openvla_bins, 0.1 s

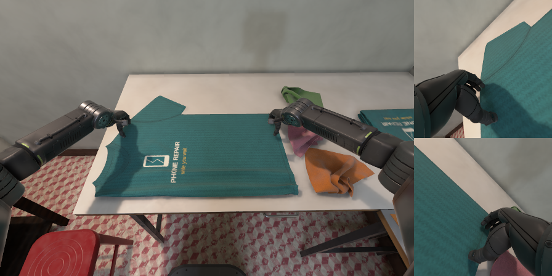R 272 -45 781, 0 62 79, -2 -79 62, 57, tips 13 4 104, 18 75 105, 4 74 105, -10 75 102, -23 76 92. L -332 -39 775, 1 62 79, 2 79 -62, 58, tips 13 -4 104, 17 -75 105, 3 -74 105, -10 -74 103, -23 -74 92. Base. Head 0 52. Camera 1412, 0 -62 -79

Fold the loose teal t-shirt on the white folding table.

128 128 129 128 128 128 181 128 128 128 128 128 128 128 128 128 128 128 128 128 128 128 128 128 128 128 128 128 184 128 128 128 128 128 128 128 128 128 128 128 128 128 128 128 128 128 128 128 128
